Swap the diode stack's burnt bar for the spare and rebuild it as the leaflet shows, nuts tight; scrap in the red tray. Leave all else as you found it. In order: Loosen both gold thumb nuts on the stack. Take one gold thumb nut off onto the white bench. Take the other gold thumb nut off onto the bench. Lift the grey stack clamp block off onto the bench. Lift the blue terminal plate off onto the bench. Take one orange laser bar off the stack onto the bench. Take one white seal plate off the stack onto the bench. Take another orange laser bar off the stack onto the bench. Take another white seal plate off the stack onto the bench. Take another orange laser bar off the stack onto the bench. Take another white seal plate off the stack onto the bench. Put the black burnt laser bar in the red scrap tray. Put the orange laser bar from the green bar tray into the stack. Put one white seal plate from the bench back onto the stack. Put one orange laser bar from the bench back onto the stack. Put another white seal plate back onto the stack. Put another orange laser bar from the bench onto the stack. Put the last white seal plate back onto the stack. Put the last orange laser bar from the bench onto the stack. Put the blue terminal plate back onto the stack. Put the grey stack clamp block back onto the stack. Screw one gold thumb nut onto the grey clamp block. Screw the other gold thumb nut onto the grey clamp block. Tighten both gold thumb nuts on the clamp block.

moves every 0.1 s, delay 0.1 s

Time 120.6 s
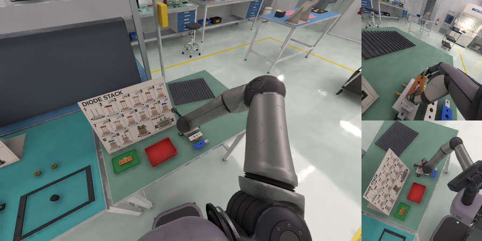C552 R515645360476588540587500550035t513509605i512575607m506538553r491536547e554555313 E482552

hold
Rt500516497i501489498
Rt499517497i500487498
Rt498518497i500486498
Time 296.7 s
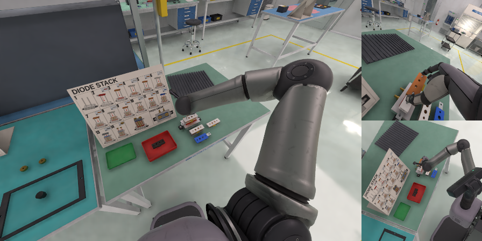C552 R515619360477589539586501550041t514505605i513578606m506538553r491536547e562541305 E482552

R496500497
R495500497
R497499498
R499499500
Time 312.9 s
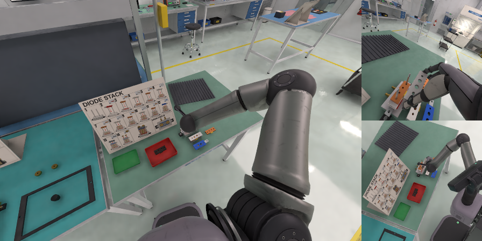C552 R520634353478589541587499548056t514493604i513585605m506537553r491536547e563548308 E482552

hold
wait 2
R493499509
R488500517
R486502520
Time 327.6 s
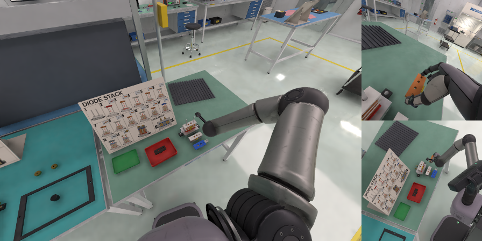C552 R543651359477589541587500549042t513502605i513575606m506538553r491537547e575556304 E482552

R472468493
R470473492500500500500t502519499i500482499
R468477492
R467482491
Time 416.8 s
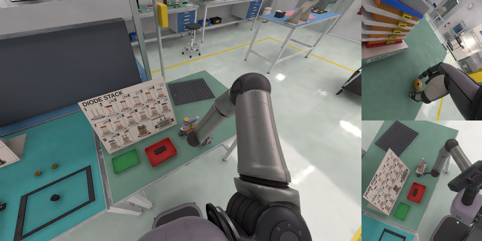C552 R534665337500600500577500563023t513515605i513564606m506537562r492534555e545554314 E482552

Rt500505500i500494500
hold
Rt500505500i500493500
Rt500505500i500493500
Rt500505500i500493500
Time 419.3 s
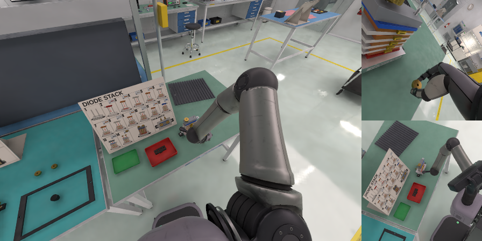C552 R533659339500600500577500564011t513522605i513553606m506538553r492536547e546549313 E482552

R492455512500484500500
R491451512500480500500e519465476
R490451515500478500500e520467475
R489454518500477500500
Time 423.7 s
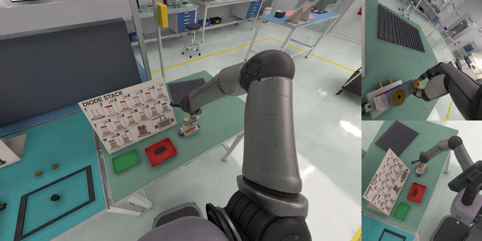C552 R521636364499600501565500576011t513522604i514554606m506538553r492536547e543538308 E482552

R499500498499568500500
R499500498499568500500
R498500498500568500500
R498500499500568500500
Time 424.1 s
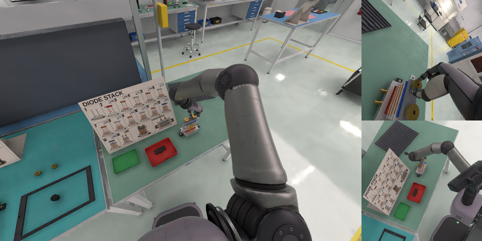C552 R521636364500600500600500502011t512522604i514554606m506538553r492536547e533549313 E482552

R498500499500564500500
R498500499499545500500
R499500499500523500500
hold
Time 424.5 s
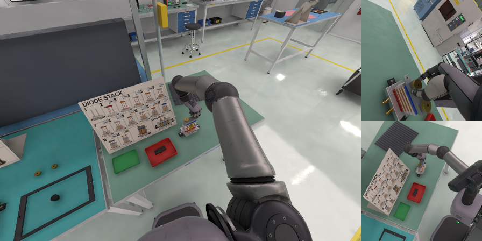C552 R520636364500600500574500433011t512523604i514554606m506538553r492536547e529563316 E482552

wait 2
Rt502509498i501491498
Rt501503499i500497499
Rt500499500i500501500
Rt500498500i500502500
Rt500496500i500503500
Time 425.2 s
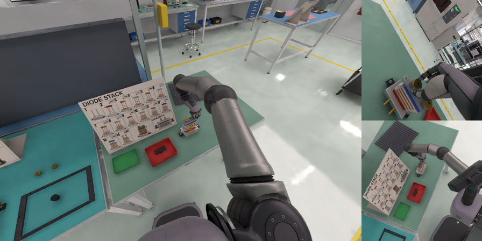C552 R520636364500600500570500428012t513522604i513555606m506538553r492536547e530564317 E482552

R499499499t500495500i500504500
Rt500495500i500507500m500499504r500499504
Rt500497500i500505500m500500505
Rm500500505r500500505
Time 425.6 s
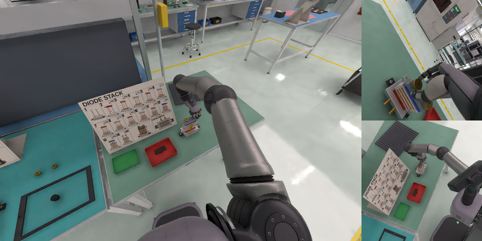C552 R520636364500600500570500429019t513517604i513560606m506538554r492535548e530564317 E482552

Ri499500499m499500505r500499505
hold
Rm500499503
R500497499500498500500r500500501
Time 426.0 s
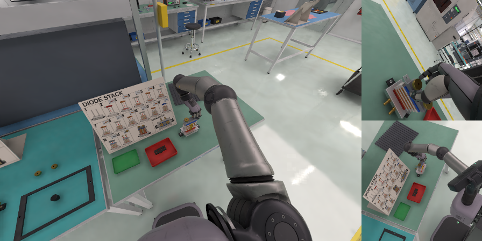C552 R520636364500600500570500429021t513516604i513562605m505537560r492534554e530564317 E482552

R499488499500486499500
R499479499502471497500m500500501
R498479497508455492500
R498486496515446486500
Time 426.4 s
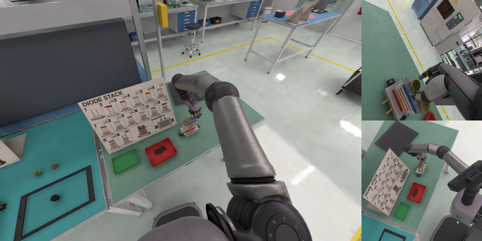C552 R520633364501600501580500440021t513516604i512562605m505536562r492534555e530559315 E482552

R499493495523443485500e493445477
R500497495526443488500
R502500494524445494500
R503501495520448498500
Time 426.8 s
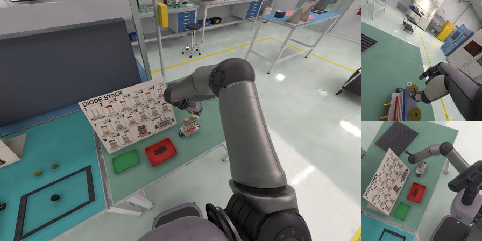C552 R521629365508595529600491501021t513516604i512562605m505536562r492534555e529540309 E482552

R505501497514450501500e507476485
R507501499509450502500e526485492
R509502501504449502500e556494497
R509502502502447502500e581505498
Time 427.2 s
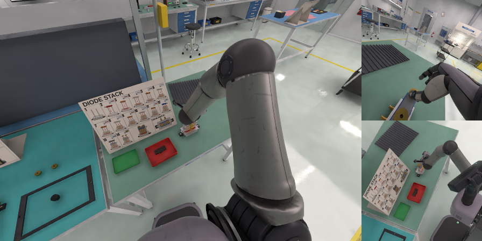C552 R522629365485587547581484557021t513516604i512562605m505536562r492534555e532531303 E482552

R510501505502445502500
R510500505502447501500
R509500505502452500500
R507501505502456499500
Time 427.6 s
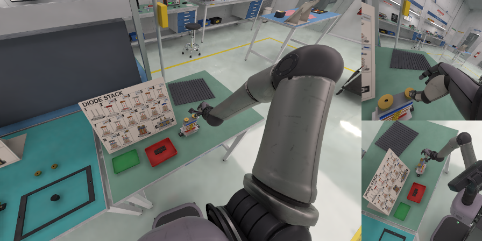C552 R524630366457586528530484594021t513516604i512562605m505536562r492534555e560534301 E482552

R507501506501459494500
R508505506500462476500
R505508506500466460500
R498512504501474457500
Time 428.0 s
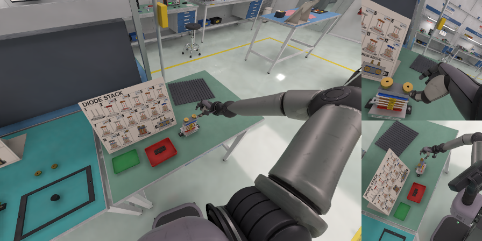C552 R525632366456590504479485597021t513516604i512562605m505536562r492534555e582549295 E482552

R494514502502483465500
R497510501502492480500
hold
hold
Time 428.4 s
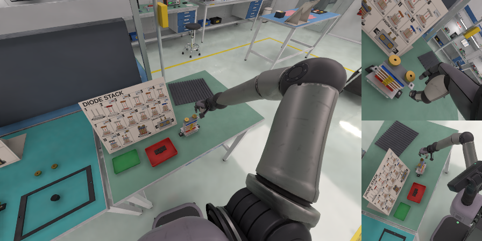C552 R527637367498600499451500587021t513516604i512562605m505536562r492534555e563538303 E482552

hold
hold
hold
hold
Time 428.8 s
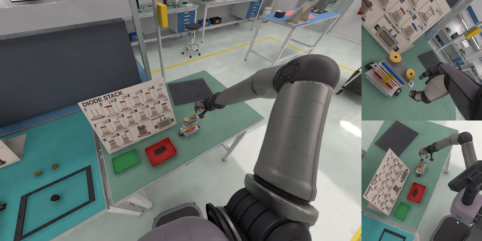C552 R527637367499600500451500587021t513516604i512562605m505536562r492534555e561538303 E482552

hold
R488499504
R475499507
R461499502501500499500
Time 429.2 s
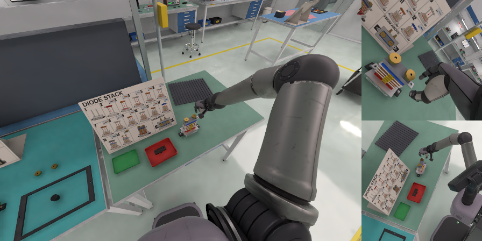C552 R526637368499600500451500587021t513516604i512562605m505536562r492534555e560538304 E482552

R452499492
R449498478
R449498469t513510501
R464499466500500500500t508512500
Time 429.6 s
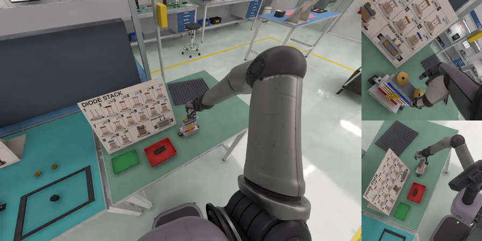C552 R514637367500600500451501587033t502504603i512562605m505536562r492534555e542534305 E482552

R481500465t509506500
R501498472t513511501
R520499481t503503500
R537499495t499500500
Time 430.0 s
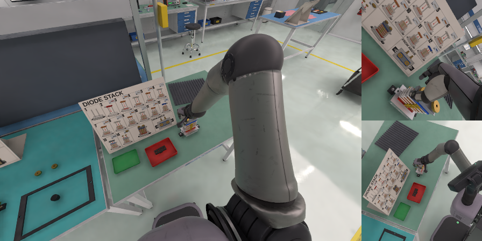C552 R504637355500600500451500587020t514517604i512562605m505536562r492534555e531529301 E482552

R546500507
R550500520t498499500
R549501527t499499500i498489500
R534499532i500495500
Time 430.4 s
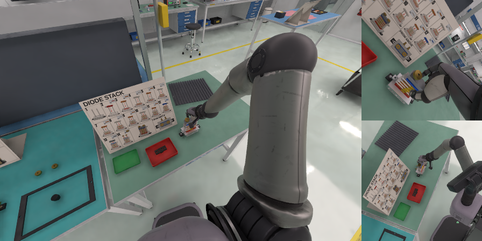C552 R518637356500600500451500587022t513517604i513566605m505536562r492534555e547529301 E482552

R522500535i499497500
R502500528i499491499
R481499518i500498500
R462498503i499500500
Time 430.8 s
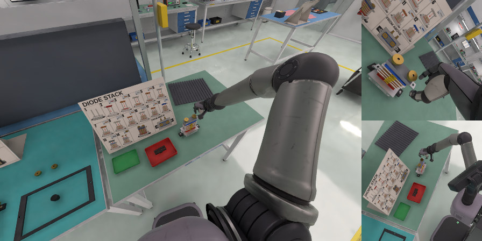C552 R525637367499600500451500587021t513516604i513562605m505536562r492534555e559537303 E482552

R451498491
R449499478i500501500
R449498469t513509501
R463499466t509512500
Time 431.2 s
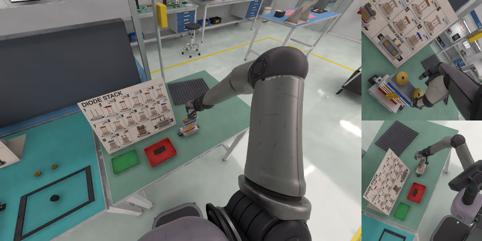C552 R511637366499600500451500587030t506506604i513562605m505536562r492534555e543534305 E482552

R480499465t509506501e461484484
R501498472t512512501e482487487
R521500481t502503500e506491493
R537500495t499500500e532497500
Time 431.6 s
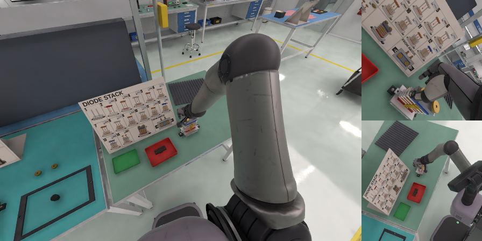C552 R504636355500600500451500587020t514517605i513563605m505536562r492534555e530528301 E482552

R546500507t498498500
R549500520
R549500527i499489500
R534499532i499495500
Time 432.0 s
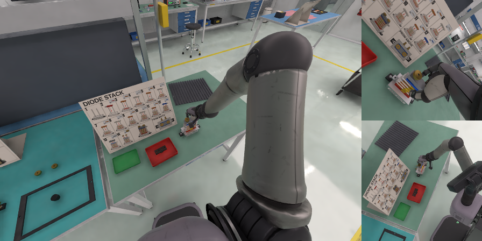C552 R518636356500600500451500587023t513516605i513567606m505536562r492534555e544529301 E482552

R522500534i499496500
R502500528i498491499
R481499518i499498499
R462498504
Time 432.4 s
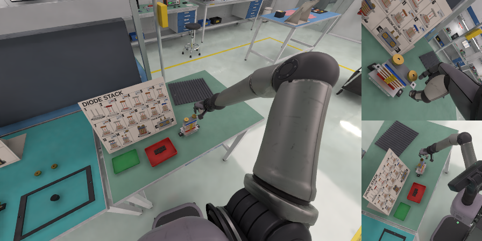C552 R525637367499600500451500587021t513516605i513562606m505536562r492534555e559537303 E482552

R451498491i500501500
R449499478i500501500
R449498469t512510500
R464499466t508511500
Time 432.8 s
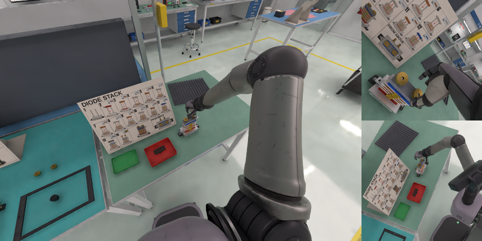C552 R511637366499600500450500587030t507507604i513562605m505536562r492534555e542534305 E482552

R481499465t509506500
R500498472t512511500
R520500481t502503500
R537500495t499500500
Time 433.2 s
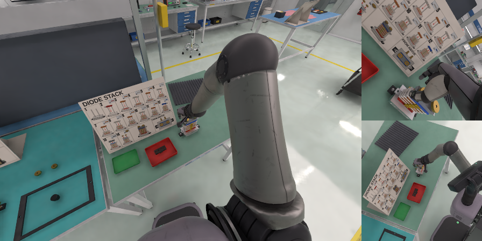C552 R504636355500600500451500587020t514517604i513562605m505536562r492534555e529528301 E482552

R547500507
R550500520
R549500527t499499500i499489499
R534499532i500495500
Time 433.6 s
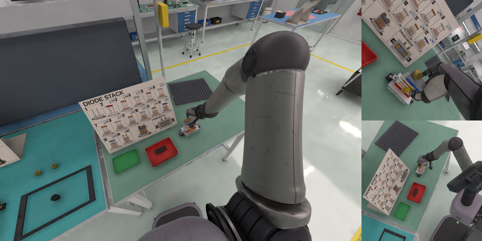C552 R518637356500600500451500587022t513517604i513566605m505536562r492534555e543529301 E482552

R522499535i498497500
R502500528i498491499
R482499518i500498500
R462498504
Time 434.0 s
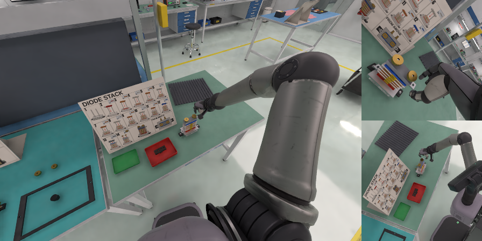C552 R525637367499600500451500587021t513516604i513562605m505536562r492534555e559537303 E482552

R451498491i500501500
R449499478
R449498469t513509501
R463499466t509512500
